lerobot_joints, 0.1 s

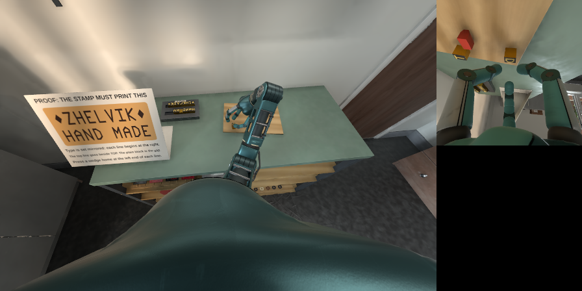R joints 29 37 101 26 -105 -159, 536 -125 64, 6 50 -86, -90 40 17, 32, tips 0 -24 153, 21 12 152, -21 12 152. Torso joints 501. Base. Camera 97 -7 599, 50 -5 -86, -11 -99 0
{"j1.pos": 29.4, "j2.pos": 37.2, "j3.pos": 100.7, "j4.pos": 25.8, "j5.pos": -104.5, "j6.pos": -158.7, "grip.pos": 21, "thumb_x.pos": 0.0, "thumb_y.pos": -23.9, "thumb_z.pos": 152.6, "index_x.pos": 21.0, "index_y.pos": 12.1, "index_z.pos": 152.3, "middle_x.pos": -21.0, "middle_y.pos": 12.1, "middle_z.pos": 152.2, "t1.pos": 500.6, "forward.pos": 0.0, "left.pos": 0.0, "turn_left.pos": 0.0}

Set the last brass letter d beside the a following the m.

{"j1.pos": 29.3, "j2.pos": 36.8, "j3.pos": 99.9, "j4.pos": 25.7, "j5.pos": -103.7, "j6.pos": -159.3, "grip.pos": 21, "thumb_x.pos": 0.0, "thumb_y.pos": -23.6, "thumb_z.pos": 152.4, "index_x.pos": 20.9, "index_y.pos": 11.7, "index_z.pos": 152.2, "middle_x.pos": -20.9, "middle_y.pos": 12.5, "middle_z.pos": 152.1, "t1.pos": 500.6, "forward.pos": 0.0, "left.pos": 0.0, "turn_left.pos": 0.0}
